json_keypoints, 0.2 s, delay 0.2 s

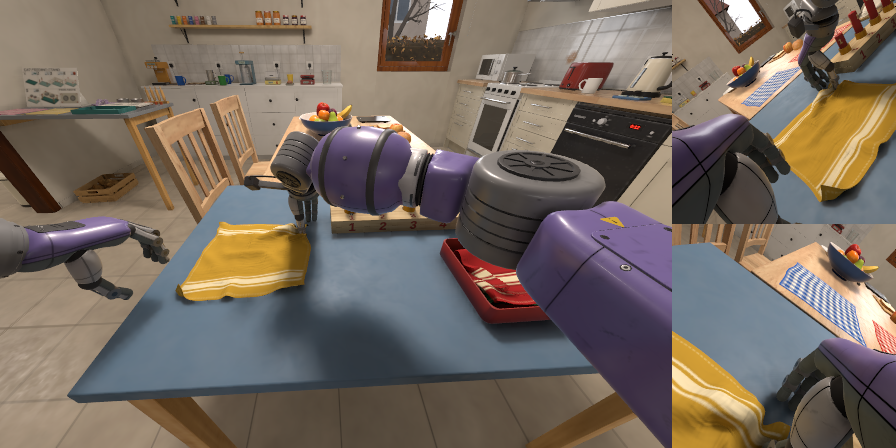R 704 53 15, 1 0 -100, 100 1 1, 41, tips 15 18 124, 21 75 125, 4 74 125, -12 71 122. L 507 290 63, 21 -9 -97, -90 36 -22, 50, tips 15 -14 124, 21 -79 125, 4 -79 125, -12 -80 122. Base. Camera 234 -4 338, 82 -4 -57, -5 -100 0
{"right": {"points": [702.6, 53.5, 134.9, 673.4, 52.8, 14.6, 734.6, 53.2, 15.3], "thumb": [15.2, 18.3, 123.9], "index": [21.1, 75.4, 125.0], "middle": [3.9, 73.7, 125.4], "ring": [-12.2, 70.7, 122.0]}, "left": {"points": [481.7, 300.7, 180.3, 474.7, 303.0, 55.4, 538.3, 277.4, 71.2], "thumb": [14.8, -13.8, 124.1], "index": [21.1, -79.2, 125.1], "middle": [4.2, -79.1, 125.2], "ring": [-12.3, -79.7, 121.9]}, "base": [0.0, 0.0, 0.000]}

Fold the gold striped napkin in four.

{"right": {"points": [710.6, 52.4, 134.7, 679.1, 51.7, 14.3, 745.4, 52.1, 15.2], "thumb": [15.1, 13.7, 124.7], "index": [21.1, 74.4, 125.0], "middle": [3.8, 75.2, 125.6], "ring": [-12.6, 74.5, 121.8]}, "left": {"points": [481.8, 300.8, 180.3, 474.8, 303.0, 55.4, 538.4, 277.4, 71.2], "thumb": [14.9, -13.1, 123.8], "index": [21.1, -79.3, 125.1], "middle": [4.2, -79.2, 125.1], "ring": [-12.3, -79.8, 121.9]}, "base": [-0.1, 0.0, 0.000]}
